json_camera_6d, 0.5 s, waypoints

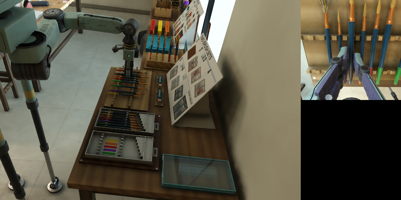R -116 -144 1281, -10 79 61, -6 60 -79, 11. Base. Camera 1517, 10 -79 -61
{"arm": {"position": [-0.116, -0.144, 1.281], "rotation": [0.993, 0.113, 0.017, -0.055, 0.604, -0.795], "gripper": 0.011}, "base": [0.000, 0.000, 0.000]}

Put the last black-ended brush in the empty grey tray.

{"arm": {"position": [-0.116, -0.142, 1.282], "rotation": [0.994, 0.112, 0.016, -0.055, 0.605, -0.795], "gripper": 0.000}, "base": [0.000, 0.000, 0.000]}
